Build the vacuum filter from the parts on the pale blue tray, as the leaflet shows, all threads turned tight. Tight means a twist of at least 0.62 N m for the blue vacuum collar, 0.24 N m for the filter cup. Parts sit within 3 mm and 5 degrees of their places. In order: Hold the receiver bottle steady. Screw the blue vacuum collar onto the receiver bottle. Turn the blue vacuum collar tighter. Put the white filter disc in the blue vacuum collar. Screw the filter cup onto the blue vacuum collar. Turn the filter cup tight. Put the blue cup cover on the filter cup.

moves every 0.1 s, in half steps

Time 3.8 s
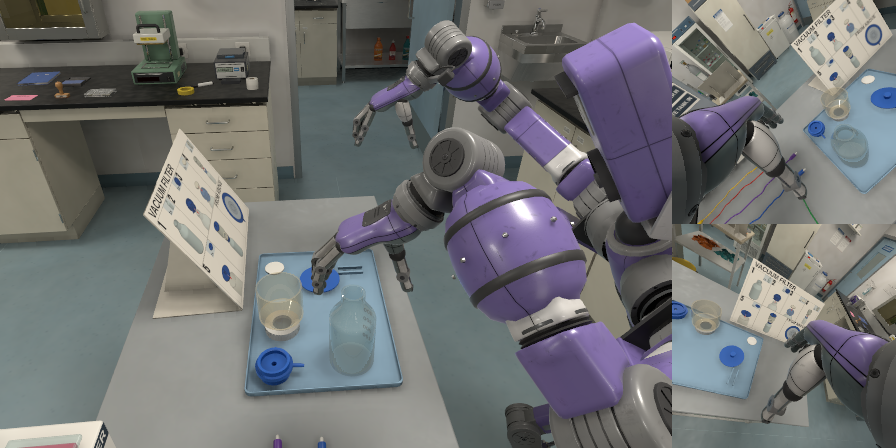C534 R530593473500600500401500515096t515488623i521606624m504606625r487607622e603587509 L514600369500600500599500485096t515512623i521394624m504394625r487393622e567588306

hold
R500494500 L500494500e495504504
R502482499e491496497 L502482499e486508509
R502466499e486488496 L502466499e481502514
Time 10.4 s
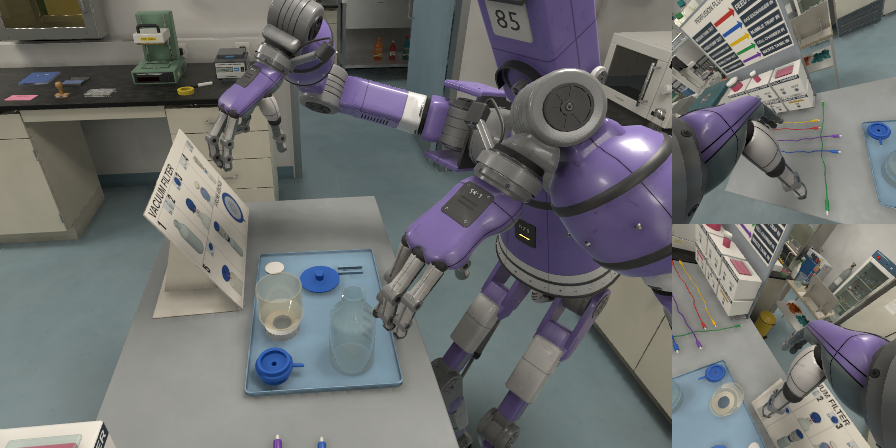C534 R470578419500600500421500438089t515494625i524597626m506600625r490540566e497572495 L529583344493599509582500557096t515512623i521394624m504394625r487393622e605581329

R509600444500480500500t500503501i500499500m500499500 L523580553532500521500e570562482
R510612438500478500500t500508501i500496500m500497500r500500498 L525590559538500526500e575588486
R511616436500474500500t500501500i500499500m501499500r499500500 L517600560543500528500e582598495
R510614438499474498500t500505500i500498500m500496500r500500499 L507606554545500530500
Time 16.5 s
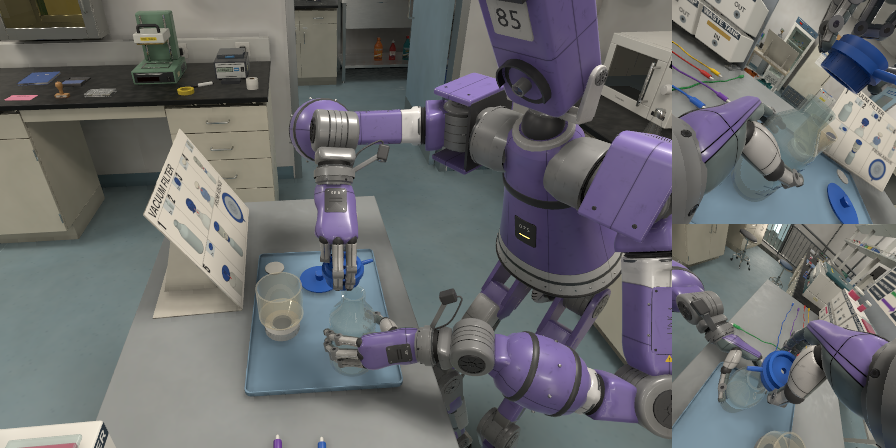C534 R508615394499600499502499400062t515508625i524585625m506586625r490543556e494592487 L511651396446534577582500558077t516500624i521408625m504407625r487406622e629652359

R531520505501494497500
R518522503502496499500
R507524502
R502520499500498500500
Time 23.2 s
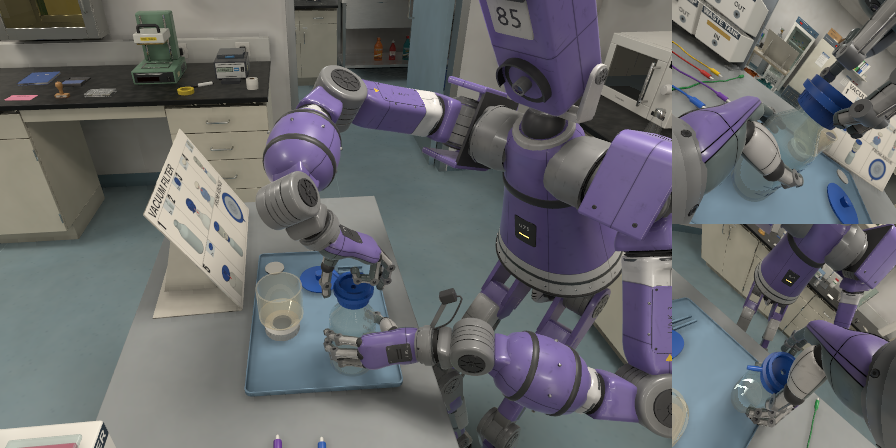C534 R511625395500600500594500533078t515500624i524593626m507593625r490541565e504564454 L511651396446534577582500557077t515500624i521408625m504407625r488406622e629651359

R500474500500430500500
R500480500500410500500r500500501
R502490499501398502500
R502498499501388502500e531486459
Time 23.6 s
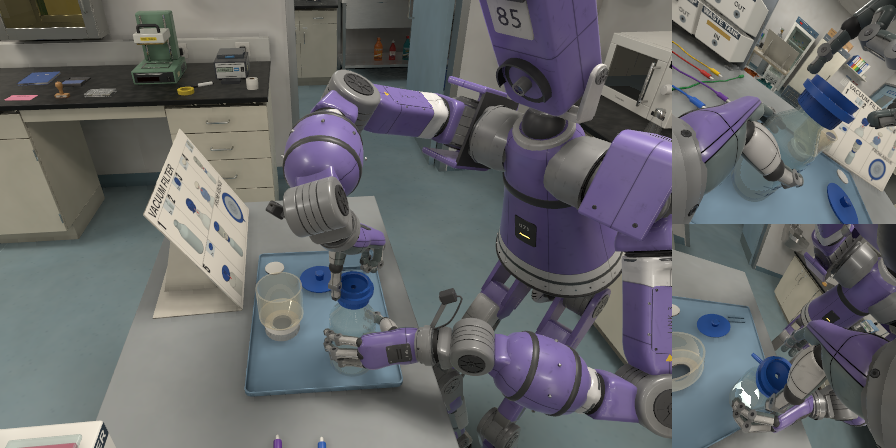C534 R512621395500600499554501584078t515500624i524593626m507593625r490540566e509564444 L511651396446534577582500557077t515500624i521408625m504407625r488406622e629651359

R500500500501384502500
R500500500501384502500e529458485
R500500500501384502500
R500498500501388502500
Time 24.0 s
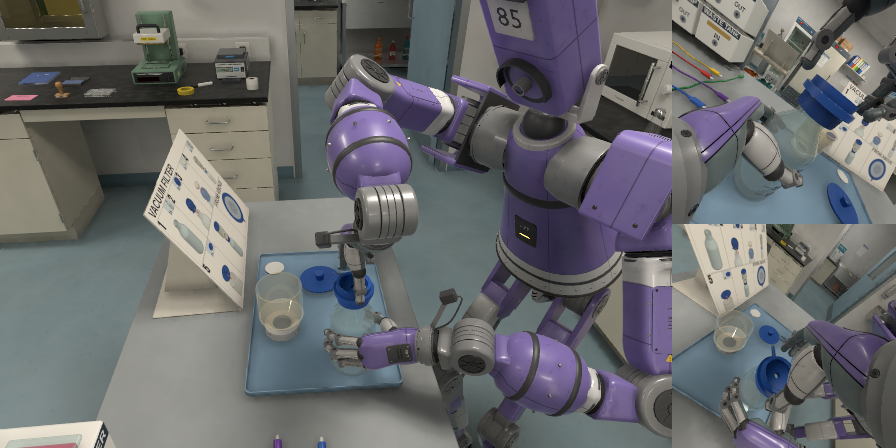C534 R512621396500600499473501596078t515500624i524593626m507593625r490540566e514557441 L511651396446534577582500557077t515500624i521408625m504407625r488406622e629651359

R500500500500388500500e497468530
R500500500500386500500
R500500500500386500500
R500500500500386500500e479478566
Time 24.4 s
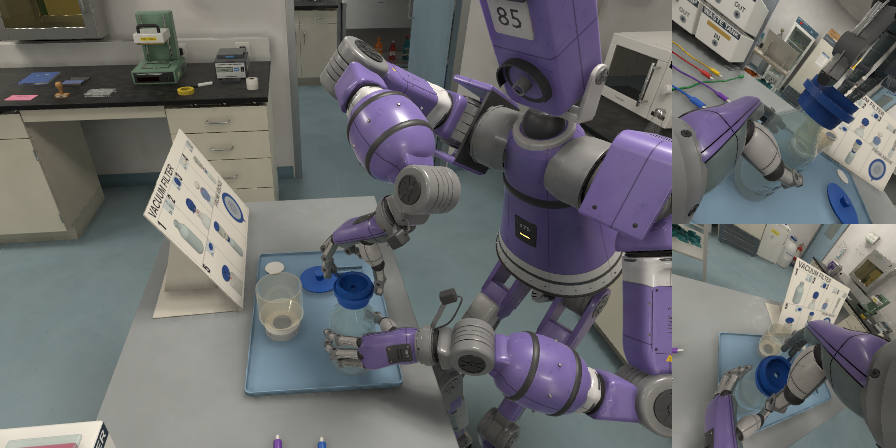C534 R511622395500600499415500553078t515500624i524593626m507593625r490540566e512551450 L511651396446534577582500558077t515500624i521408625m504407625r488406622e629651359

R500498500500388500500e471490579
R501500502500386500500
R501500502500388500500
R500500500500386500500
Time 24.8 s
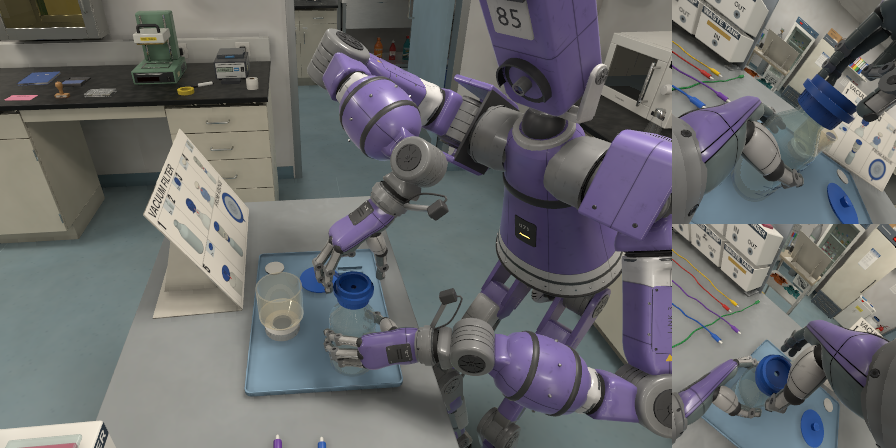C534 R512621395500600500407500463078t515500624i524593626m507593625r490540566e505551468 L511651396446534577582500558077t515500624i521408625m504407625r488406622e629651359

R500500500500386500500
R498502501499388498500
R498508501499396498500e485540583
R498514501497406499500e491536557
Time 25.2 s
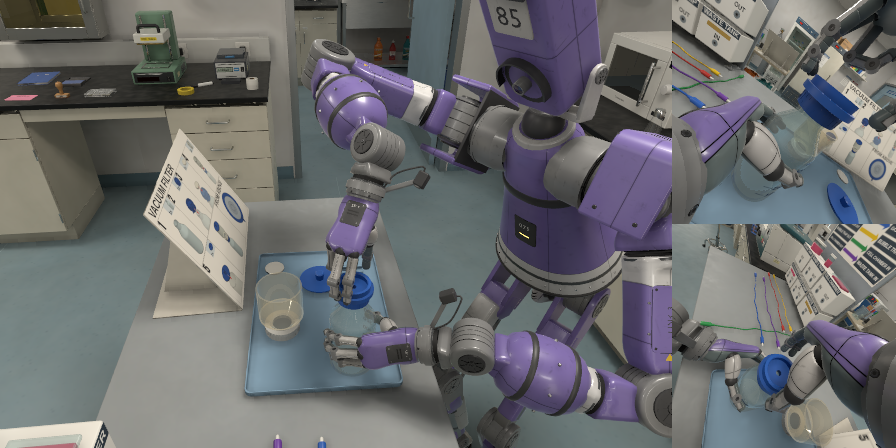C534 R512622396499600501461500408078t515500624i524593626m507593625r490540566e499559487 L511651396446534577582500558077t515500624i521408625m504407625r488406622e629651359

R497522499497420499500e491536537
R496526499499438498500t500503500i499499500m500498500
R496518499499466498500t500509500i499493500m500492500
R497508499499488498500t500512500i500489500m500488500
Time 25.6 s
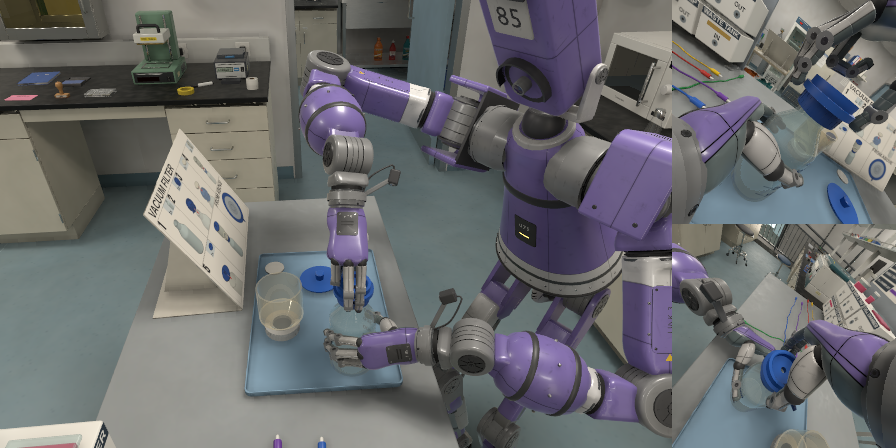C534 R511626395499600500498500400069t515505624i523589626m507589625r490540566e498565492 L511651396446534577582500558077t515500624i521408625m504407625r488406622e629651359

Rt500505500i500490500m500495500
Ri500501500m500499500 Lt502466497r499505500
Rt501512500i499498500m500496499r500500499
Rt501524498i499492500m500490498r500500497
Rt502532495i499485499m499484497
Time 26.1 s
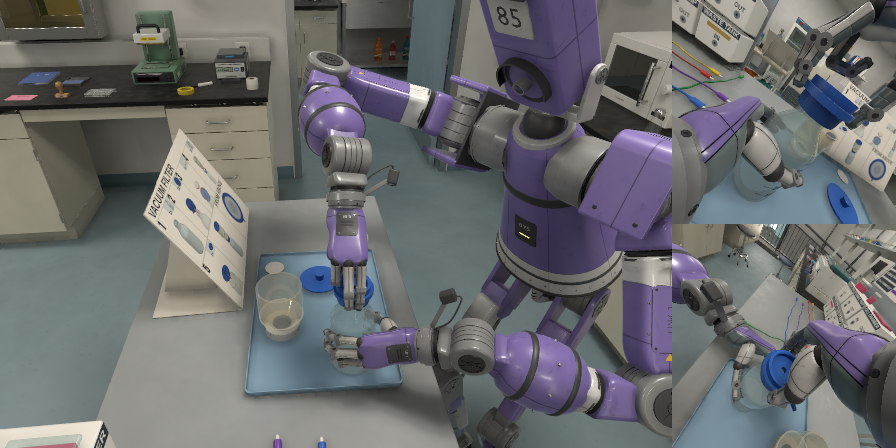C534 R511626395500600500498500400063t515509624i523587626m506587625r490541564e498566492 L511651396446534577582500558077t515500624i521408625m504407625r487407621e629651359

Rr500500497
R500500500t502531495i499484499m500482497r500500497
Rt502530495m500483497
Rt502529495i499486499m500484497r500500497
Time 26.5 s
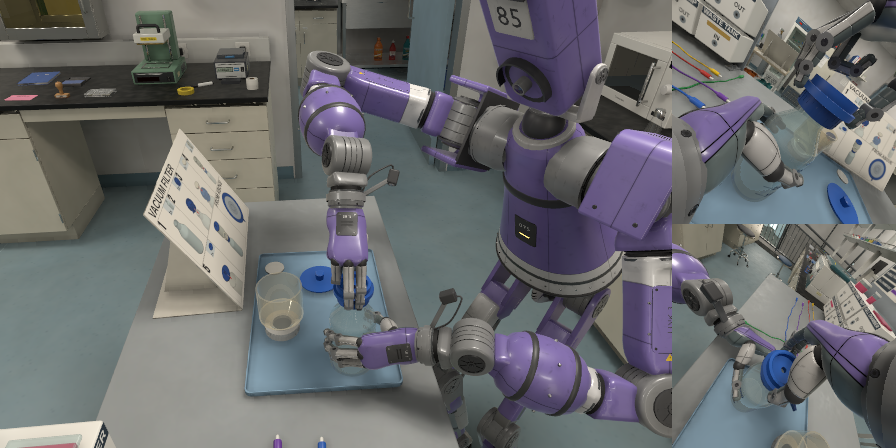C534 R511626395500600500498500400062t515509624i524586626m506587625r490541561e497566492 L511651396446534577582500557077t515500624i521408625m504407625r487407621e629651359

Rt501527496m500485498r500501497
R500500500500504500500t501525496i499488499m500486498
R500500500500528500500t501524497r500501497
R501502502500556500500t501523497i499489499m500487498
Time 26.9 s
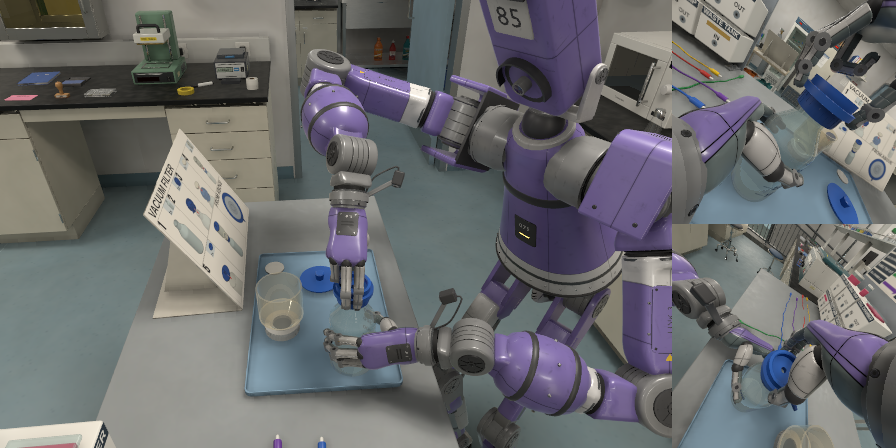C534 R511626395500600500485500401063t514509624i524586625m506587625r490542557e498565492 L511651396446534577582500557077t515500624i521408625m504407625r487407621e629651359

R501502502500580500500t502522498i499490500r500501498
R500502500500596500500t502521498m500488499
R499502498500608500500t502520498r500501499
R500502500500614500500t502521498
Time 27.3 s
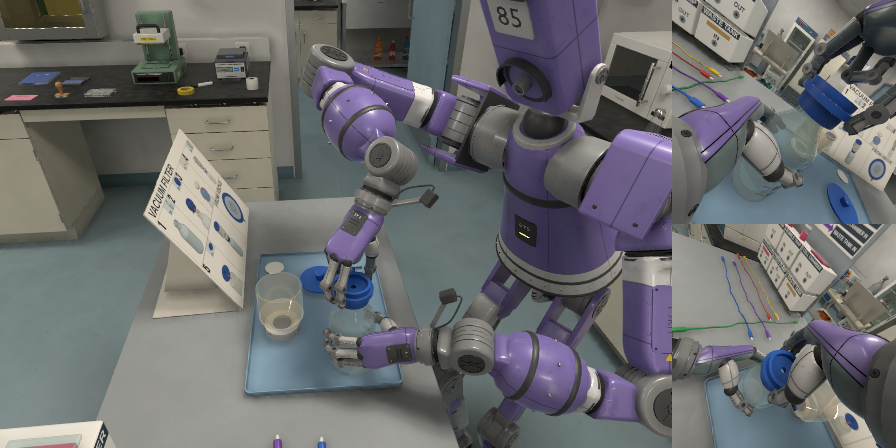C534 R511626395500600500424500435063t514508624i524586625m507587625r490543556e499560481 L511651396446534577582500557077t516500624i521408625m504407625r487407621e629651359

R500502500500620500500t503523497m499487498e522476386 Lt501467498r501506501
R500502500502620499500t503524497i498489499
R500502500502620499500
R500502500502620499500e538494402
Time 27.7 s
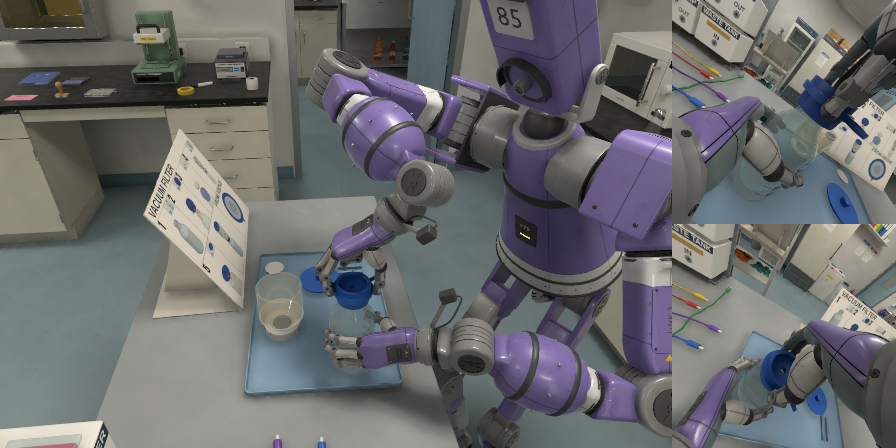C534 R512627395501600499401501516063t515508624i524586625m506586625r490543556e504558459 L511651396446534577582500557077t516500624i521408625m504407625r488407622e629651359

R501502502503618501500 Lt500467498r500505500
R501502502503620501500e540494428
R500502500500618500500
R500500500500620500500e519518456
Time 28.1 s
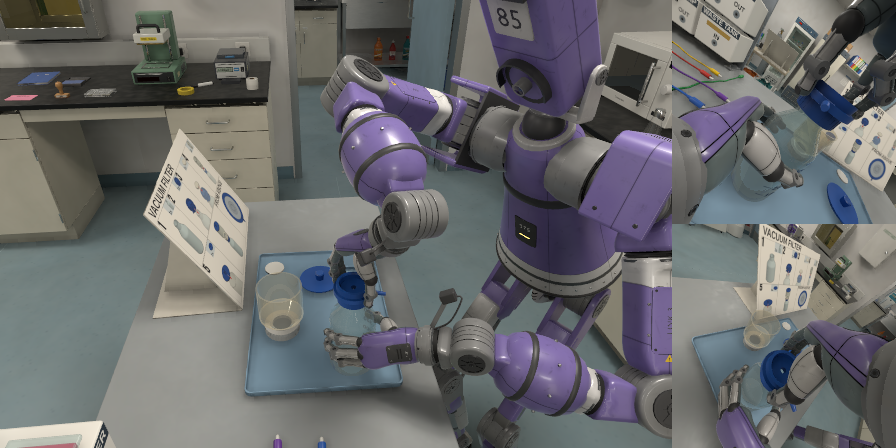C534 R512627395500600499450501586063t516508624i524586625m506586625r490543556e512557444 L511651396446534577582500557077t515500624i521408625m504407625r487407622e629651359

R498502501500620500500
R498502501500618500500t501524497i499490500
R499502503500618500500
R499502503499616498500e482518516
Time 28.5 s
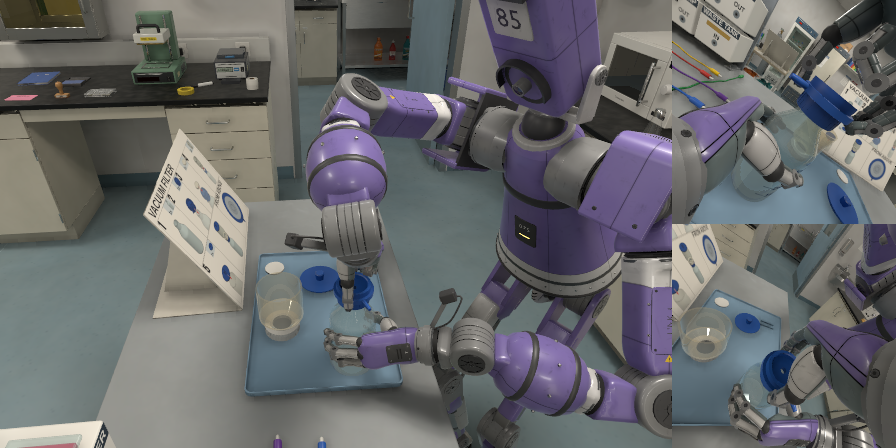C534 R512627395499600500533500594063t515508624i524586625m506586625r490543556e511564440 L511651396446534577582500557077t515500624i521408625m504407625r487407622e629651359

R499502503499616498500
R501502502500620500500
R501502502500606500500
R499502503497588499500
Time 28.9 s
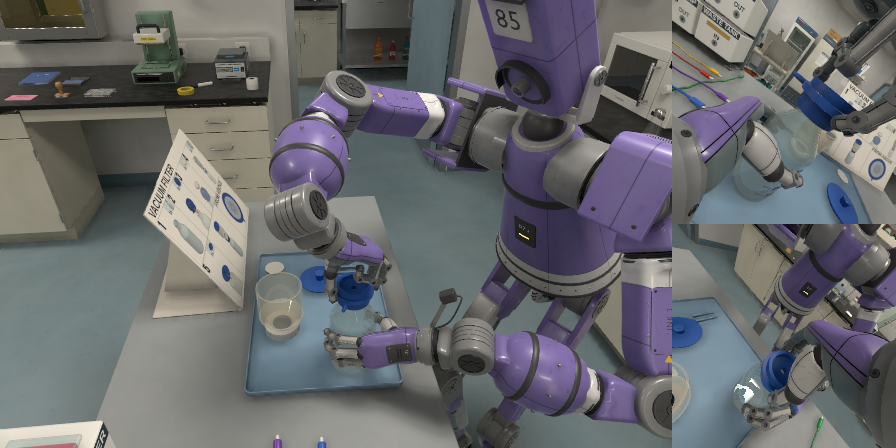C534 R512627395499600501587500549063t514508624i524585625m506586625r490543556e506565449 L511651396446534577582500557077t515500624i521409625m504407625r487407622e629652359

R500500500497562499500
hold
R500500500500508500500
hold
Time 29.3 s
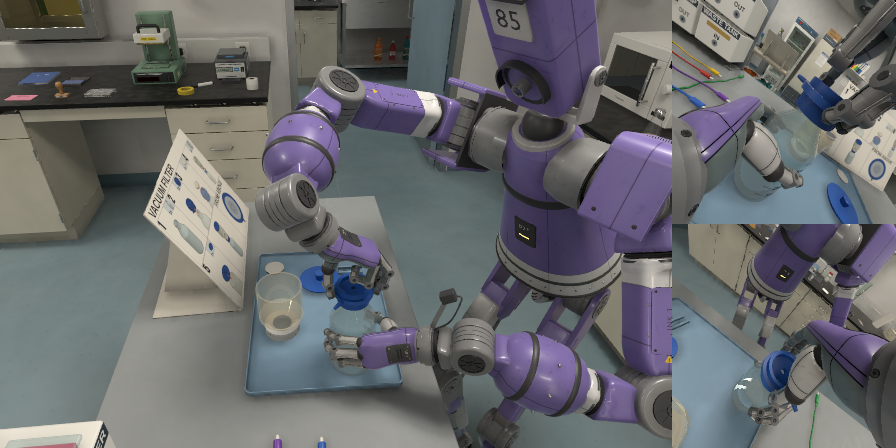C534 R512627395500600500597500522063t514508624i524585625m506586625r490543556e503565455 L511651396446534577582500557077t515500624i521408625m504407625r487407622e629652359

hold
Rt503523498i499491500m501489499
Rt502511500i499496500m500495500
Rt500499500i500500499m499500500
Ri500501500m499501500
Rt500499500i500502500m500502500
Rt500499500i500502501m500502500
Rt500497500i500503500m500503500
Rt501494500i500505500m500505500r500498504
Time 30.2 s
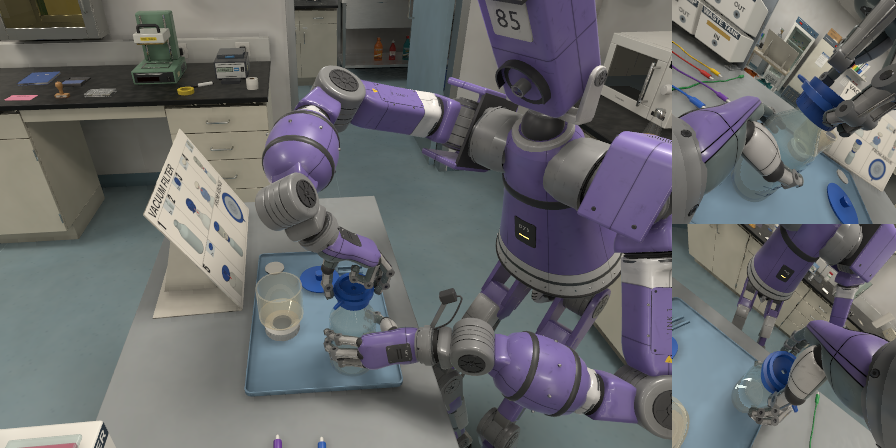C534 R512627396500600500597500522069t513504624i524589626m506589625r490543556e503565455 L511651396446534577582500557077t515500624i521408625m504407625r487407622e629652359

Rr500497506
Rt501497500r500497507
Rt501500500r500499506
R500494500500486500500r500500504
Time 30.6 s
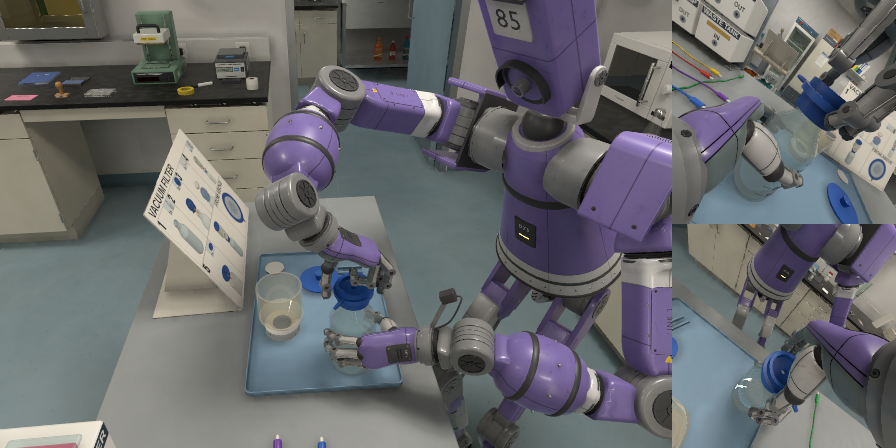C534 R512627395500600500597500522078t514500624i524593625m506593625r490540562e503565455 L511651396446534577582500557077t515500624i521408625m504407625r487407622e629652359

R500482500498464501500r500501503
R501476497498438501500
R499478498500416500500r500500501
R500488500503400501500
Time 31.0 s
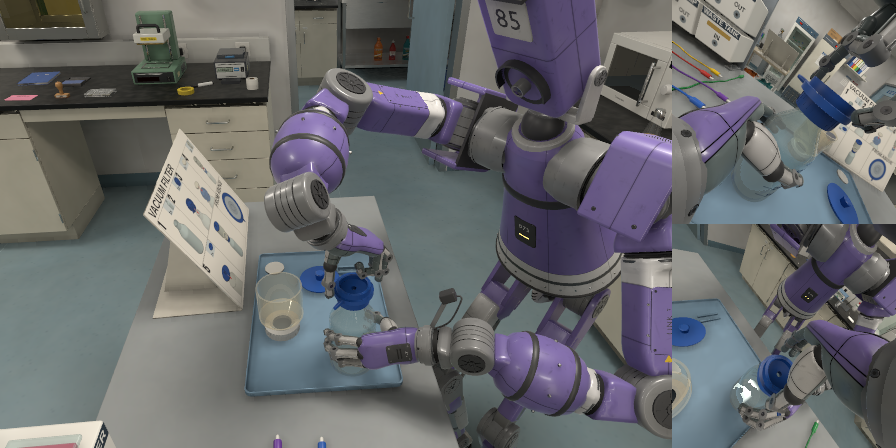C534 R511623395500600499580501560078t515500624i523593625m506593625r490540566e507564448 L511651396446534577582500558077t515500624i521408625m504407625r487407622e629652359

R502496499501392502500
R502498499501384502500e529478467
R500500500501384502500e529460480
R500500500503386501500
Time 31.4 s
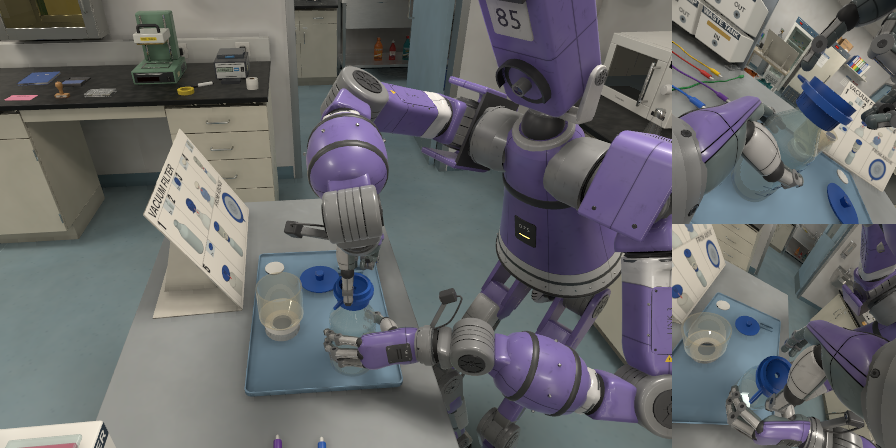C534 R512622395500600499522501598078t515500624i523593625m506593625r490540566e512560441 L511651396446534577582500558077t515500624i521408625m504407625r487407622e629651359

R500500500503386501500
R500500500500384500500e502464525
R500498500500384500500
R500498500500384500500
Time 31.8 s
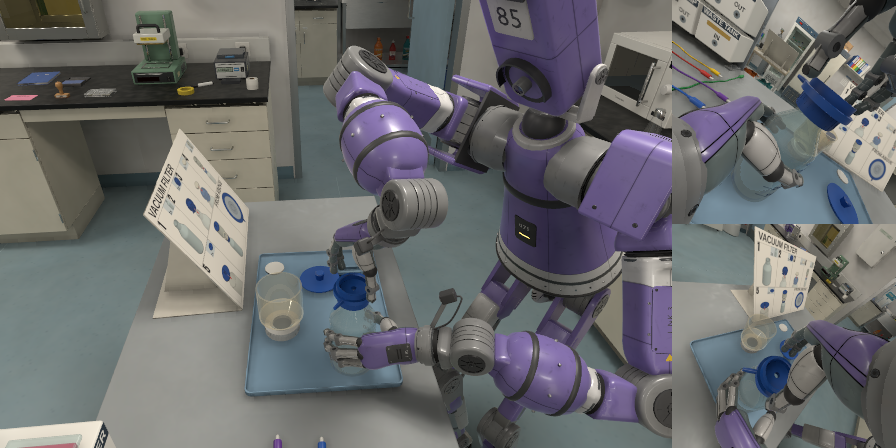C534 R511622395500600500433500574078t515500624i523593625m506593625r490540566e513553445 L511651396446534577582500558077t515500624i521408625m504407625r487407622e629651359

R500500500500384500500
R500500500500386500500
R500500500500386500500
R500500500500386500500
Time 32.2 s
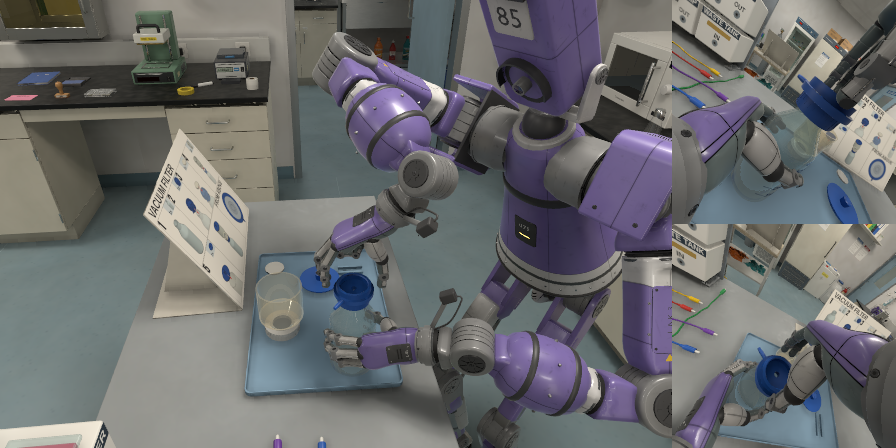C534 R511622395500600500400500499078t515500624i523593625m506593625r490540566e507551461 L511651396446534577582500557077t515500624i521408625m504407625r487407622e629651359

R501500502498386501500
R501500502499386498500
R501500502499386498500
R498504501499392498500e484540589
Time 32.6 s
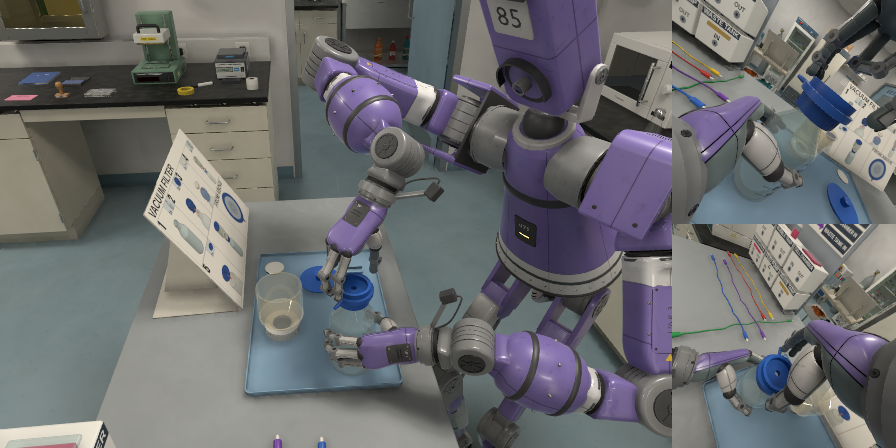C534 R512622396500600501434500425078t515500624i523593625m506593625r490540566e500558483 L511651396446534577582500558077t515500624i521408625m504407625r487407622e629651359

R497512499499402498500
R497518499497416499500
R497524499497432499500
R496522499499452498500t500506500i500495500m501495500
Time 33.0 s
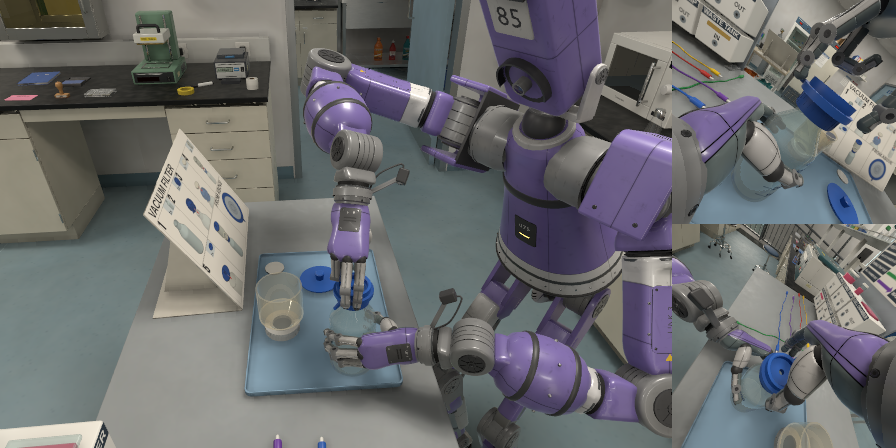C534 R512625396499600500486500401078t515500624i523593625m506593625r490540566e498565492 L511651396446534577582500558077t515500624i521408625m504407625r487407622e629651359

R497514499499476498500t500512500i500490500m501489500
Rt500513500i500488500m500488500
Rt500512500i500499500m500492500
Rt501510500i500497500m500497499r500500499
Rt502521498i499491500m500491498r500500497
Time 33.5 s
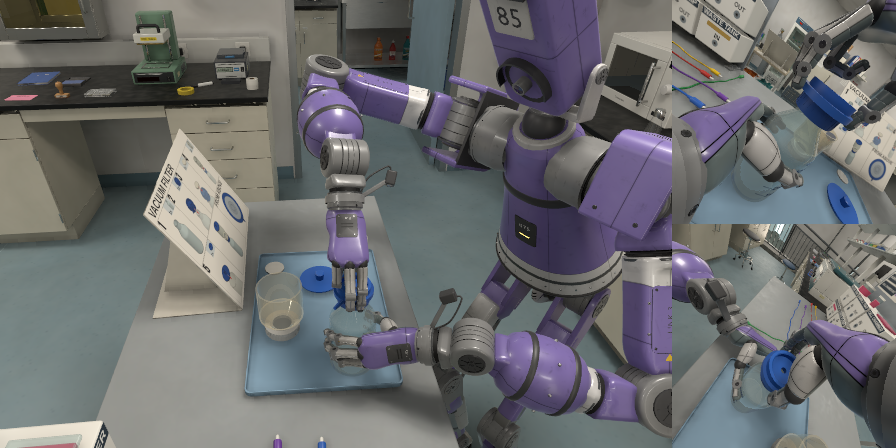C534 R512627395500600499502499400065t514507624i524587625m506587626r490540566e497568492 L511651396446534577582500558077t515500624i521408625m504407625r487407622e629651359

Rt502531495i499484499m500486497
Rr500500497
Rt502532495i499482499m499483497r500500497
Rt503531495
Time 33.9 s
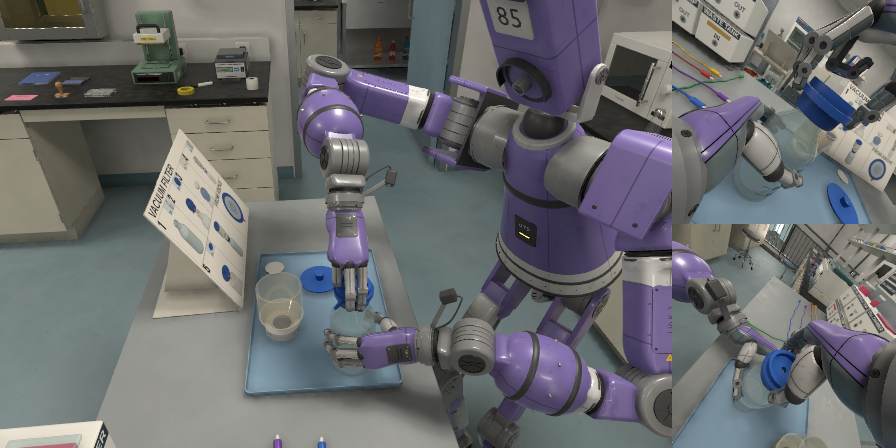C534 R512627395500600499502499400063t514509624i524586625m506587625r490540561e497568492 L511651396446534577582500558077t515500624i521408625m504407625r487407622e629651359

Rr500500497
hold
Rm500484497r500501497
R500500500500514500500e503488497
R500502500500540500500
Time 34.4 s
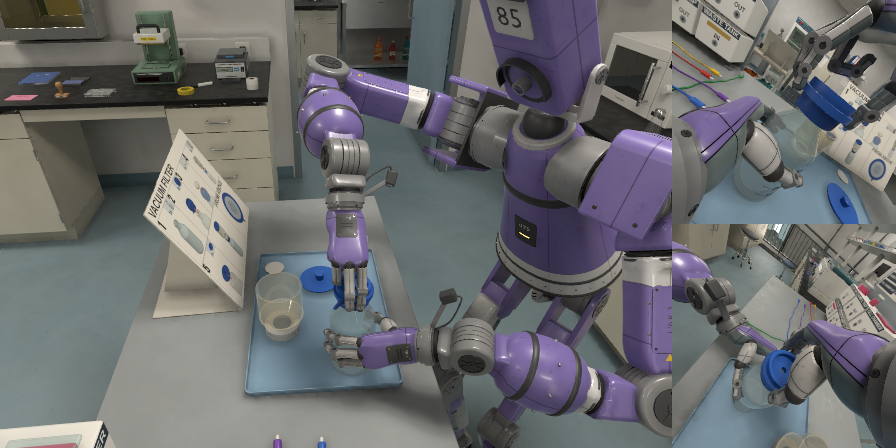C534 R512627395500600499499499400062t514509624i524586626m506586625r490541558e497567492 L511651396446534577582500558077t515500624i521408625m504407625r487407622e629651359

R501502502502566499500r500501498e503486482
R501502502502588499500
R500502500500602500500
R500502500500608500500t504532494r500501499
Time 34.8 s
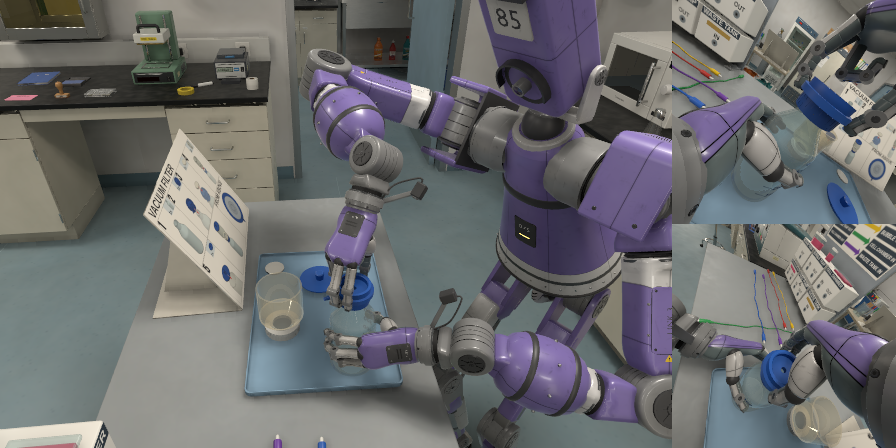C534 R512627395501600500444500417062t514509624i524586626m506586625r490542556e498563485 L511651396446534577582500557077t515500624i521408625m504407625r487407622e629651359

R500502500501612502500
R500502500503612501500
R500502500502614499500e531478387
R498502501502614499500
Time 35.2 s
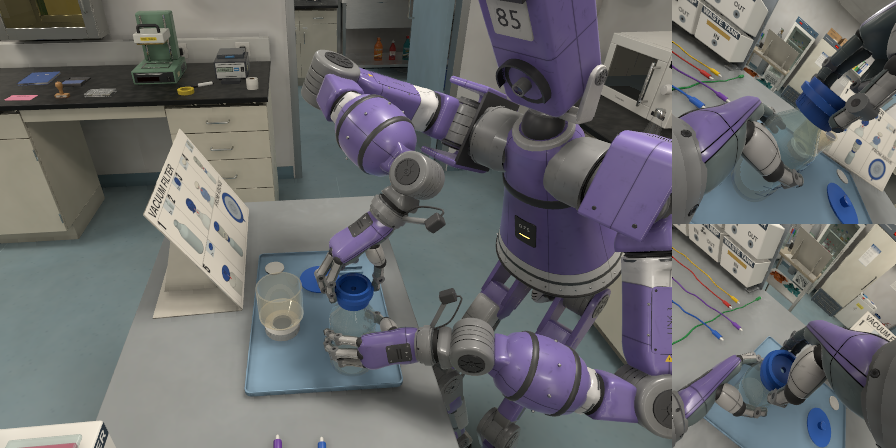C534 R512627395501600499401501485062t515509624i524586626m506586625r490543555e502559464 L511651396446534577582500557077t515500624i521408625m504407625r487407622e629651359

R500502500503612501500e543476406
R500502500502616499500e548478413
R500502500502614499500
R498502501502614499500
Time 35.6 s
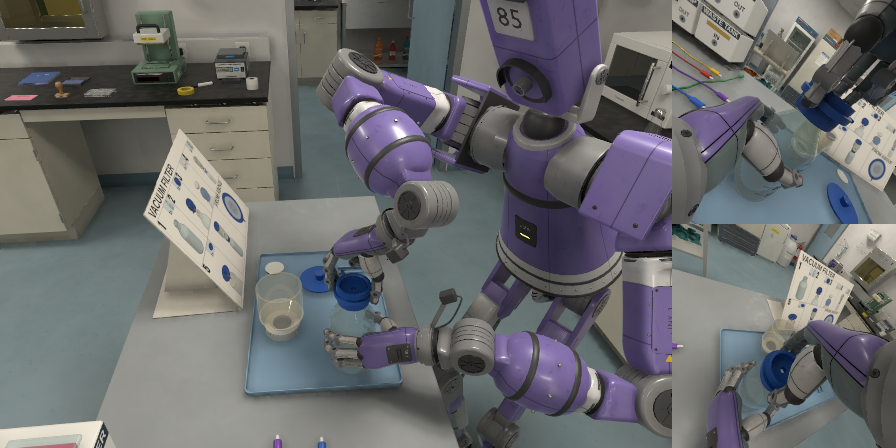C534 R512627395500600499421501562062t515508624i524586626m506586625r490543555e510556447 L511651396446534577582500557077t515500624i521408625m504407625r487407622e629651359

R499502503502610499500e514526458
R501502502500604500500
R501502502500596500500
R498502501499584498500
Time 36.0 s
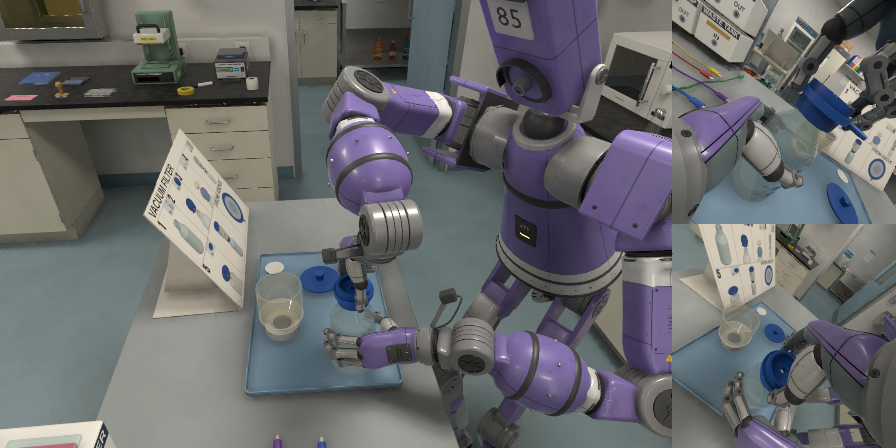C534 R512627395499600500485500599062t515508624i524586626m506586625r490543555e512562440 L511651396446534577582500557077t515500624i521408625m504407625r487407622e629651359

R498502501499574498500
R499502503499560498500
R501502502500546500500t507533495i497485499
R502502499500536500500
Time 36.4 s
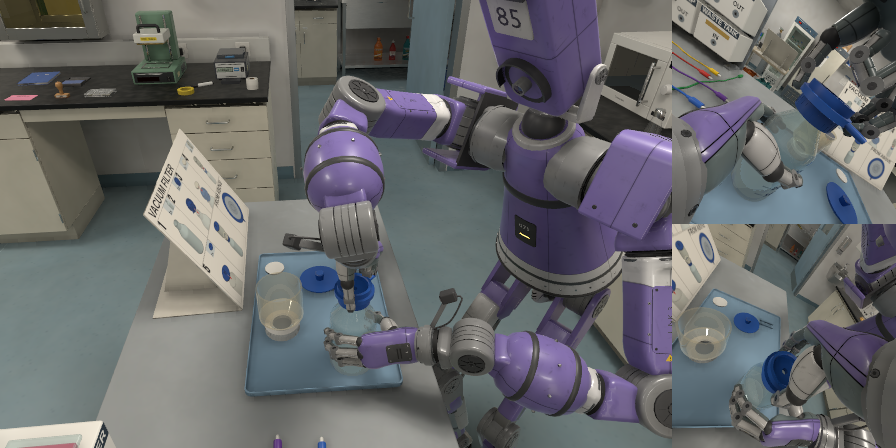C534 R511628396499600500529500596062t509508624i525584626m507586625r490543555e510565440 L511651397447534577582500557077t514500624i521409625m504407625r487407622e629651359

R502502499499526498500t513533495 Lt502466498r501505500
R502502499499514498500
Rt515534494i496486498
Rt516534494
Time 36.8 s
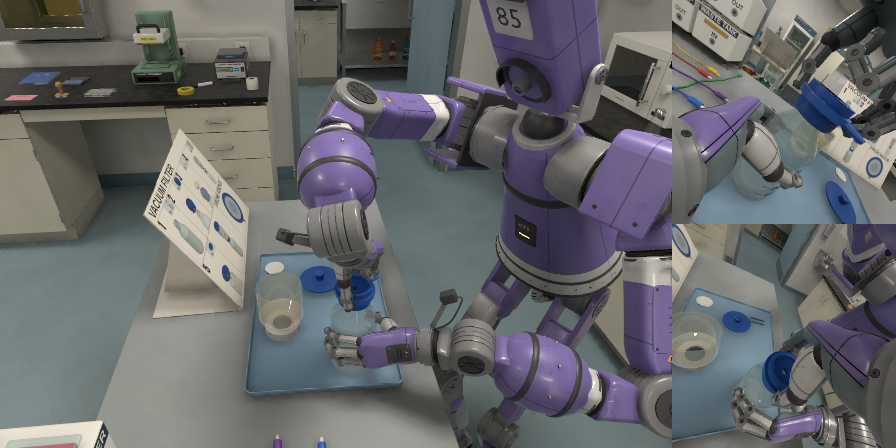C534 R511627396500600500539500592062t509508624i525584626m508586625r490543555e510566441 L511651397447534578583500556077t514500624i521409625m504407625r488406622e629650358

hold
R499502498498506501500t517534494 Lt504466498
R499502498498510501500
R500502500500514500500e499498503
